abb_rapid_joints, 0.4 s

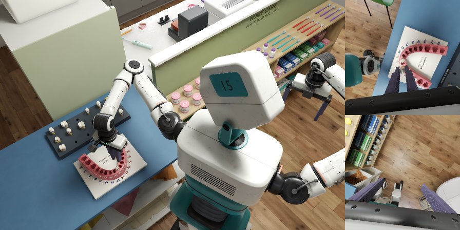R joints 131 35 -103 97 -56 97 -120, 412 -155 293, 0 0 -100, 0 -100 0, 128. L joints 105 60 63 138 75 93 -12, -107 432 142, -1 0 -100, -14 99 0, 17. Torso joints 387. Base. Camera -471 -140 1235, 50 35 -79, 54 -84 -4
T_ROB_R: MoveAbsJ [131.1,35.3,-103.1,97.5,-55.8,97.3,-119.5], vmax, fine, tool0;
T_ROB_R: g_MoveTo 128.0;
T_ROB_L: MoveAbsJ [105.1,60.4,62.9,138.0,74.7,93.4,-12.4], vmax, fine, tool0;
T_ROB_L: g_MoveTo 16.7;
Set_torso [387.1];
Set_base [0.0,0.0,0.0];

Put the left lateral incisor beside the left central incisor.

T_ROB_L: MoveAbsJ [106.5,60.0,68.0,139.0,79.0,88.5,-11.7], vmax, fine, tool0;
T_ROB_L: g_MoveTo 0.0;
